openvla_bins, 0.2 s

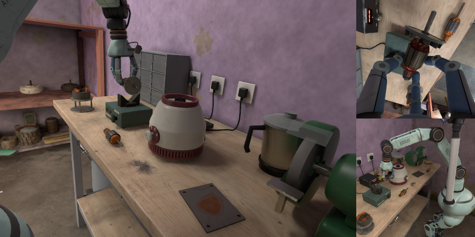R -209 -148 801, 3 93 37, -89 19 -42, 40, tips 0 -32 153, 21 15 146, -22 13 147. Camera 342, 9 -94 -33

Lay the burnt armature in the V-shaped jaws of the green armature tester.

122 113 160 133 122 125 45 128 128 128 128 128 128 128 128 128
